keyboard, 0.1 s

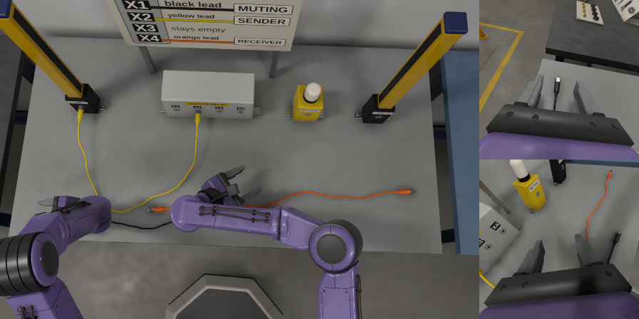R 27 1104 214, 66 58 48, 57 2 -82, 60. L -514 1156 127, -83 56 3, 4 0 100, 60. Base. Camera 1217, 1 97 24, 100 -1 0

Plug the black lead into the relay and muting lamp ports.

R> d10 f3 s11 e4
